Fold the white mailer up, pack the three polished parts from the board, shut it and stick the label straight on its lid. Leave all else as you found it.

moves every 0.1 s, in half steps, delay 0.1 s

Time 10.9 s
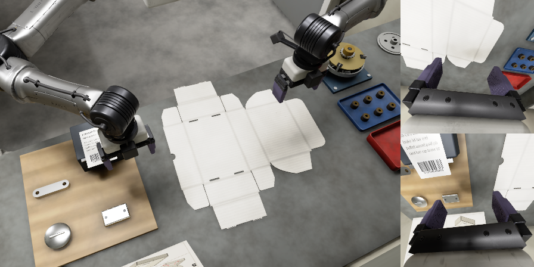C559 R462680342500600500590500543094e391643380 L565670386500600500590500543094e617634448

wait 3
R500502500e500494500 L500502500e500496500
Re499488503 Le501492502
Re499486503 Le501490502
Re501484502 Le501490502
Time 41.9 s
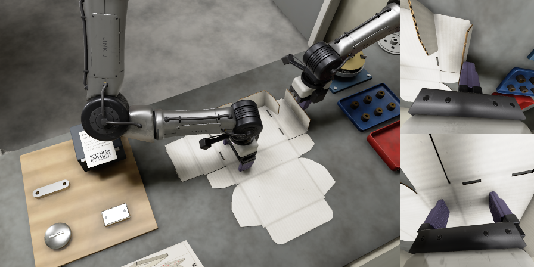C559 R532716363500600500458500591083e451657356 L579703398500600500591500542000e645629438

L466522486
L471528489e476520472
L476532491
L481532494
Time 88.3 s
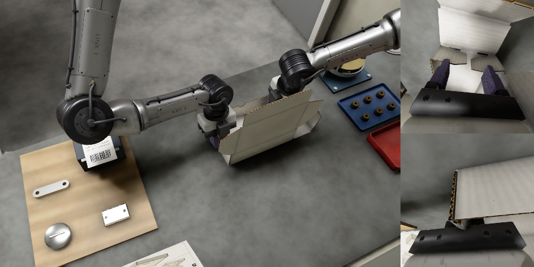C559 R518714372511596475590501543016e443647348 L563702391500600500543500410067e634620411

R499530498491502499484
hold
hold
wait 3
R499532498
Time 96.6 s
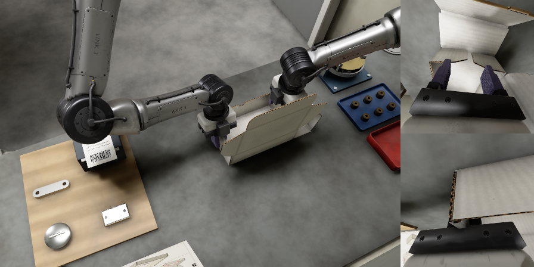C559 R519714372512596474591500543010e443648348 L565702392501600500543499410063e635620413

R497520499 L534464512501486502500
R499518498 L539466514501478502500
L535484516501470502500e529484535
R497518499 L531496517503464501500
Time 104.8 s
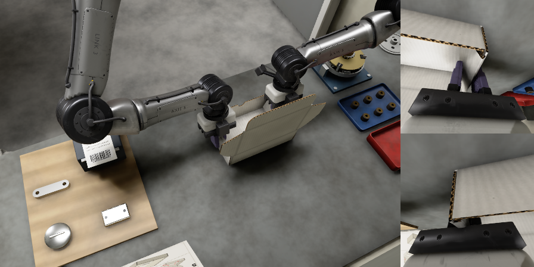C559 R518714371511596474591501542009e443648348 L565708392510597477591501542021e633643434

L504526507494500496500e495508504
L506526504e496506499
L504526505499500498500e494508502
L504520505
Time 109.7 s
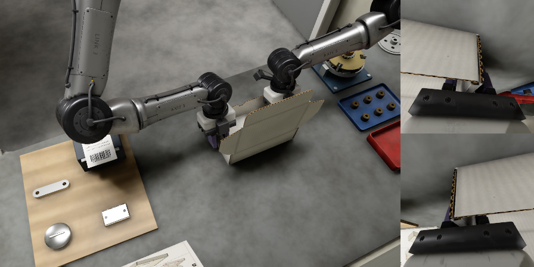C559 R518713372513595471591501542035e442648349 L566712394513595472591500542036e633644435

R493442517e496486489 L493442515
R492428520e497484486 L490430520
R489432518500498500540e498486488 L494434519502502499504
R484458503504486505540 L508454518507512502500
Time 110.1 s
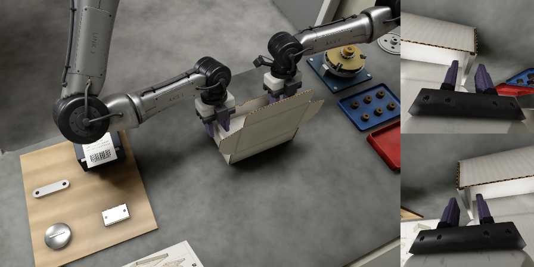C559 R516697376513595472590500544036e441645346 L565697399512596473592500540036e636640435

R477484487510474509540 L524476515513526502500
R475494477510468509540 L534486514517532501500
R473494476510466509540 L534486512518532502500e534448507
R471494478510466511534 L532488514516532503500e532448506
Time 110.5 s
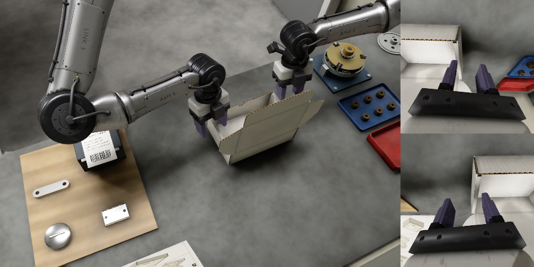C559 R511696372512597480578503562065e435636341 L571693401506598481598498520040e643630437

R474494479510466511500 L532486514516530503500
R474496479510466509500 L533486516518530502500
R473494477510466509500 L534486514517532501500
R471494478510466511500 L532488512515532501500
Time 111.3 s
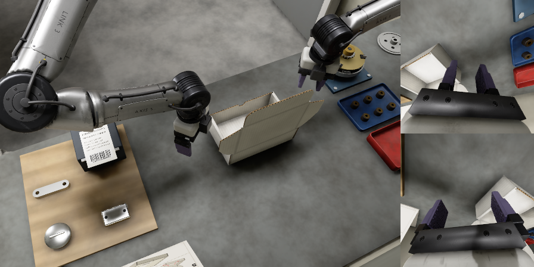C559 R497693361502600498536501593090e424617336 L584687405498600499595501470040e653613441

R421498442503472503500 L513490489495534504500
R414500439501474502500 L513490489495534504500
R414500439498476501500 L513490489495534504500e508474504
R414502439498476501500 L515490489493534504500
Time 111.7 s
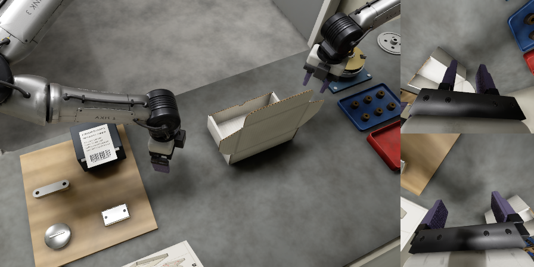C559 R479693347501600499516500599090e407607342 L587685403495600496584502446040e655608443

R415502438500476500500 L514490487493536504500
R415500438500476500500e450460534 L513490489495536504500
R414500439500476500500 L513488489495534504500
R415500438500476500500 L513488487495534504500
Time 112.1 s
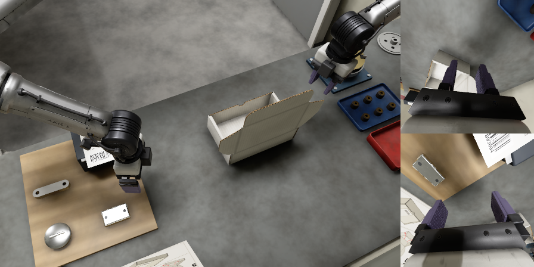C559 R460693334501600500498500600090e395598350 L590682400490599493566502425040e656603445

R415502438500476500500 L513490489495534504500
R415500438498476501500 L513490489495534504500
R415500438499476503500 L513490489495532504500
R415502438500476500500 L508494493497520503500
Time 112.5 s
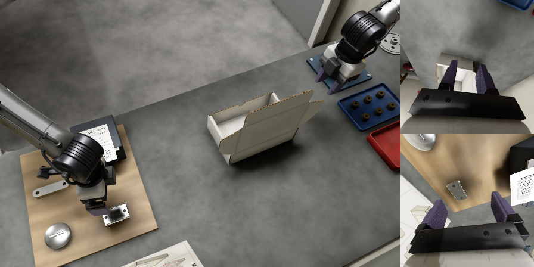C559 R441693320501600500480500598090e389595356 L593680398485599492545500411040e657599447

R415502438500476500500
R414502439498476501500
R417508442498478501500
R433536453501482502500
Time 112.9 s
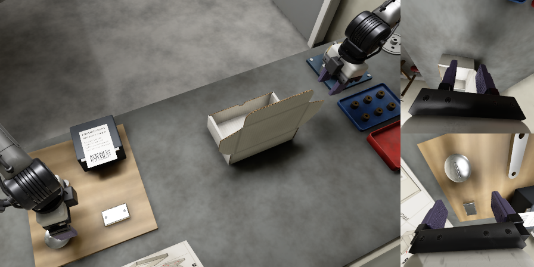C559 R422694306501600500463501593090e387595358 L593680398484598493542500409040e657598447

R453560467500488500500e531522466
R478552484498494501500
R494528494
R498512501
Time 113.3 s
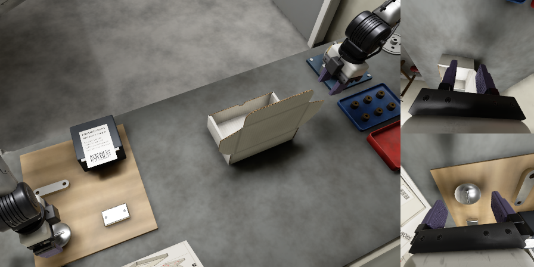C559 R416704301501600500458501591090e392598353 L593680398484598493542500409040e657598447

hold
hold
hold
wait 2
R502500499 L499500498
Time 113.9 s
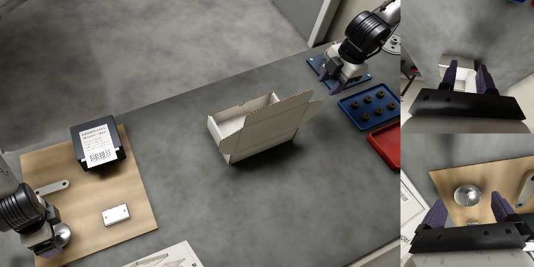C559 R416704302501600500458501591090e392598353 L593680398484598493542500409040e657598447

hold
hold
hold
R508518504
R514534504503500501500
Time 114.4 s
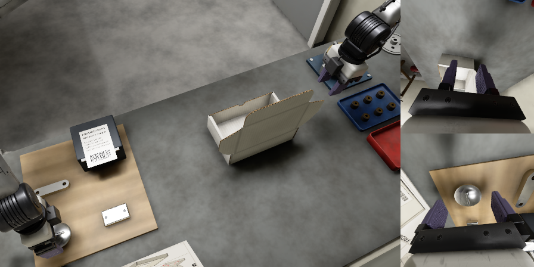C559 R416706302501600500458501591090e393599352 L593680397484598493542500409040e657598447

R511538502 L502500499
R504534501
R500526500
R500518500
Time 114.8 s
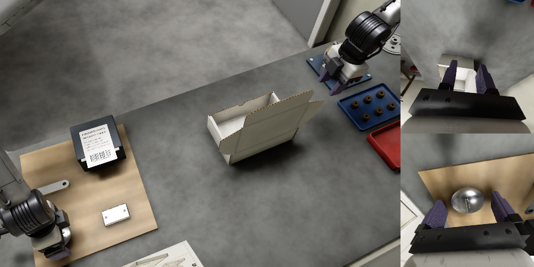C559 R418713302500600501458499591090e397604349 L593680397484598493542500409040e657598447

R500508500
hold
hold
R500500500498500501460
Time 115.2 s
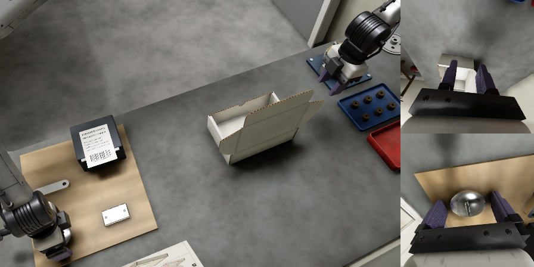C559 R418714302500600501458499591090e398604349 L593680397484598493542500409040e657598447

R500500500498500501460
R500500500500500500460
hold
R500500500500500500460
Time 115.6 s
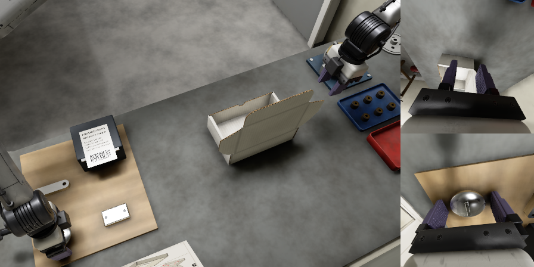C559 R418714302500600500458500591079e397604349 L593680397484598493542500409040e657598447

R500502500500500500460
R500500500500500500460
R500500500500500500460
R500500500500500500490
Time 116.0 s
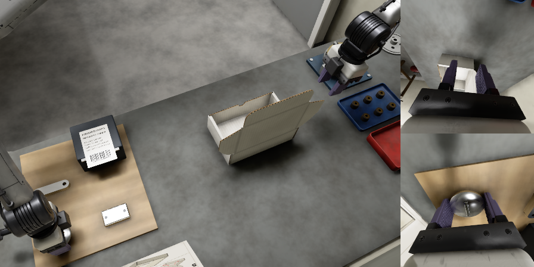C559 R418714302500600500458500591063e397604349 L593680397484598493542500409040e657598447

R500500500500500500490
R500500500500500500490
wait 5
R500456500
R503412501
R510400509
R529414522
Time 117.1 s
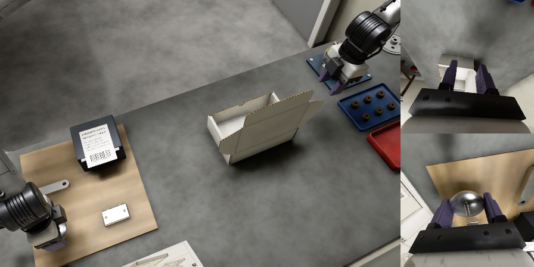C559 R419699303500600500458500591063e390597355 L593680397484598493542500409040e657598447

R556448540
R576478555
R583496563
R583500565e510498486
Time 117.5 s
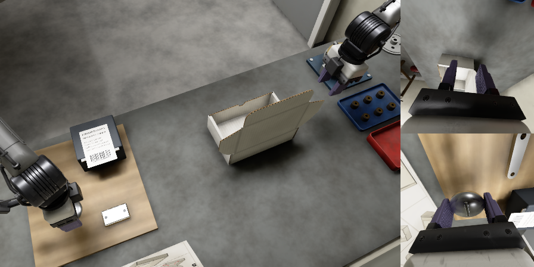C559 R436693316500600500458500591063e388594358 L593680397484598493542500409040e657598447

R583500565
R584500560
R583502563
R583502563
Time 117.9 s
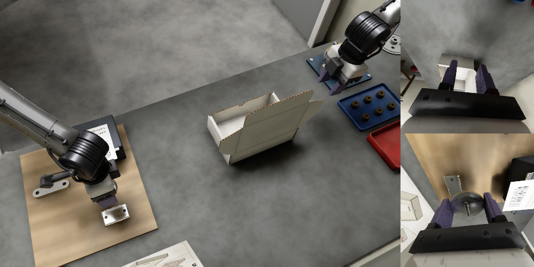C559 R452693328500600500458500591063e392596352 L593680397484598493542500409040e657598447

R583502563
R583500563
R583500563e552524459
R583502563e563528455
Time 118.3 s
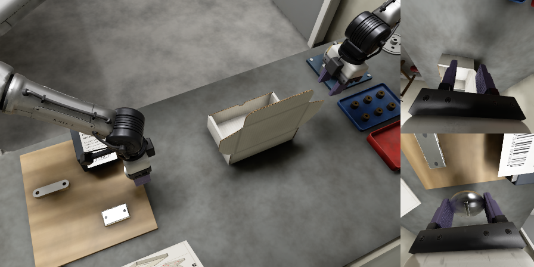C559 R470693342500600500458500591063e402602344 L593680397484598493542500409040e657598447

R585502562
R583500563
R583500563
R584502560
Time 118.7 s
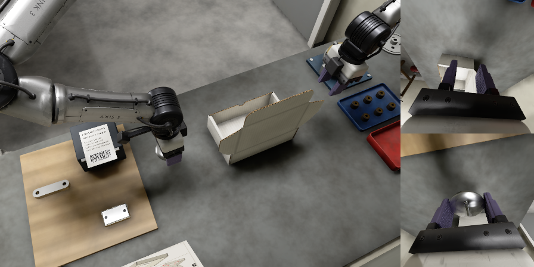C559 R489693356500600500458500591063e418610336 L593680397484598493542500409040e657598447

R585502558
R588500553e602538476
R593500549
R595500544
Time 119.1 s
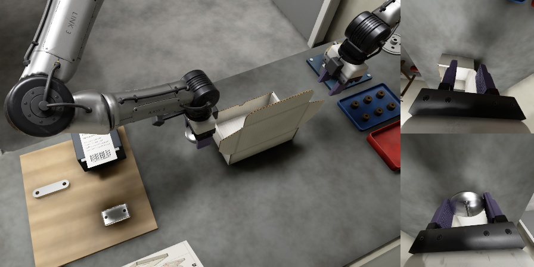C559 R511694369500600500458500591063e441620331 L593680397484598493542500409040e657598447

R595502542
R594502540
R596500539
R596500541e604520515
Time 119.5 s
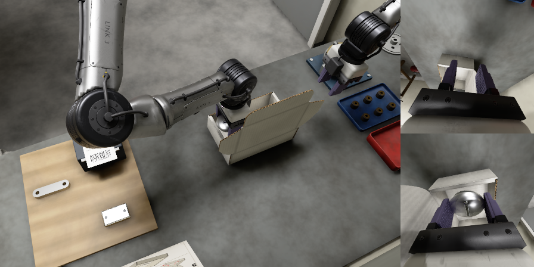C559 R529694377500600500458500591063e464628332 L593680397484598493542500409040e657598447

R595502542e603518522
R594508540e596520528
R586526534e582526536
R573548528e567530541
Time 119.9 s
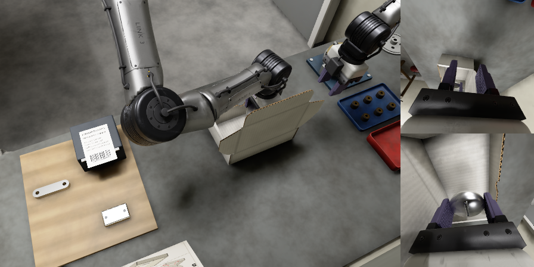C559 R550697386500600500458500591063e486632339 L593680397484598493542500409040e657598447

R544576517
R516590505
R498566501
R496534499
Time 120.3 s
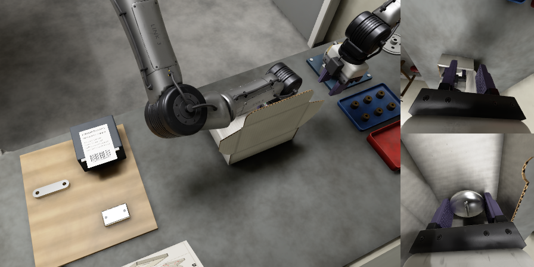C559 R556713389500600500458500591063e491640346 L593680397484598493542500409040e657598447

R499518496
R499512498
hold
hold
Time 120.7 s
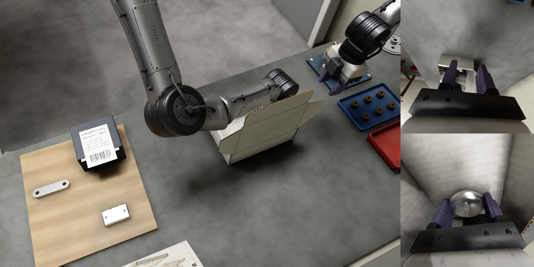C559 R555716389500600500458500591063e490642347 L593680397484598493542500409040e657598447

R499500498
hold
R499500498500500500512
hold
R500500500
hold
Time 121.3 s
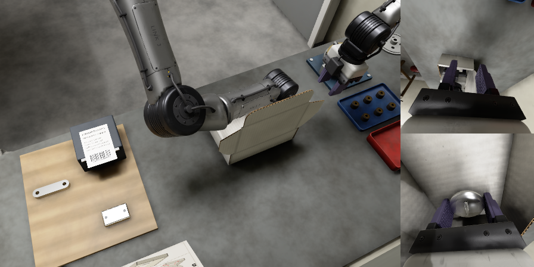C559 R555716388500600500458500591075e490642347 L593680397484598493542500409040e657598447

hold
hold
R500494500
R501462502
R501426502
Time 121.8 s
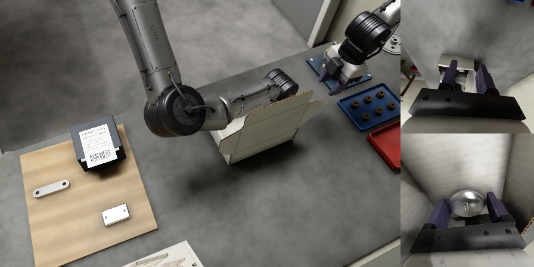C559 R555714388500600500458500591075e490640346 L593680397484598493542500409040e657598447

R494406500e499456466
R478410497500500500475e490454463
R444440485
R411476475
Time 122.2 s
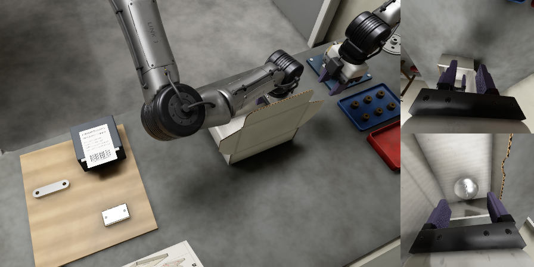C559 R552695388501600500458500591075e486632338 L593680397484598493542500409040e657598447

R395492470
R395492470
R397490470
R395490470501500502500
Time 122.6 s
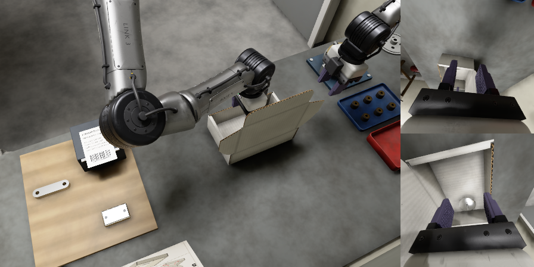C559 R530693381501600500458500591054e463628332 L593680397484598492542500409040e657598447

R394492468e393464490
R397492470
R397492470
R396492468
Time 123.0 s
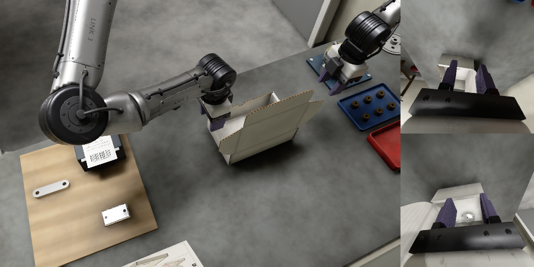C559 R504690374501600500458500591050e438620332 L593680397484598492542500409040e657598447

R397494465
R400498462
R400500460e392446543
R401500458500502500500
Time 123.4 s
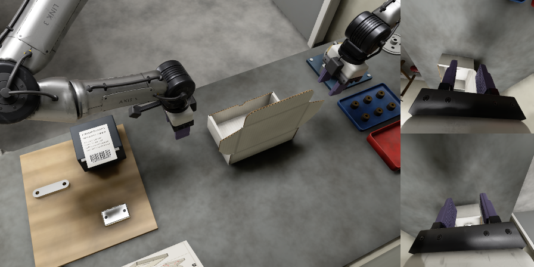C559 R484690366500600500458500591050e412609339 L593680397484598492542500409040e657598447

R401500458
R401502458501502502500
R401500458
R401500458
